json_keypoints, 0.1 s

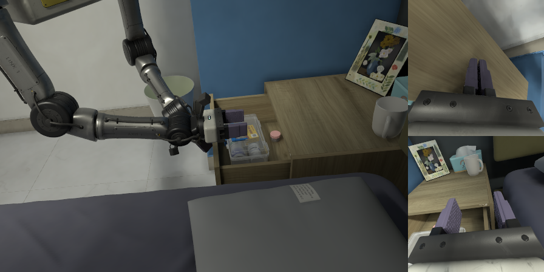R 546 68 584, 80 59 0, 59 -80 0, 56. L 361 134 383, 40 28 -87, -89 36 -29, 2. Camera 923 -576 1100, -50 63 -59, 82 56 -10
{"right": {"points": [449.5, -3.6, 584.1, 523.3, 98.5, 583.7, 568.6, 37.1, 583.6]}, "left": {"points": [313.0, 100.1, 488.1, 351.2, 137.9, 380.2, 370.7, 129.9, 386.6]}}

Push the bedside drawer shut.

{"right": {"points": [455.2, -0.4, 586.0, 528.9, 101.7, 586.0, 574.3, 40.4, 585.9]}, "left": {"points": [368.0, 139.4, 487.5, 405.0, 178.5, 379.4, 428.5, 168.8, 387.2]}}
